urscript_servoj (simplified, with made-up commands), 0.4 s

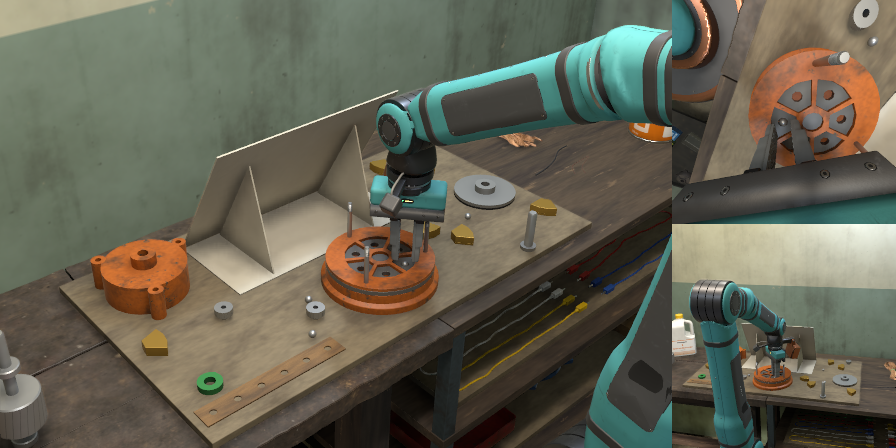R joints 3 -14 133 0 61 47, 467 -22 70, 0 0 -100, 76 64 0, 20. Camera -311 791 841, 64 -55 -54, -65 -76 0
servoj([0.0555, -0.2358, 2.3172, 0.0006, 1.0613, 0.8152])
rq_move(208)

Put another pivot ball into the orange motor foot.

servoj([0.0665, -0.2539, 2.3237, -0.0013, 1.0756, 0.8314])
rq_move(197)
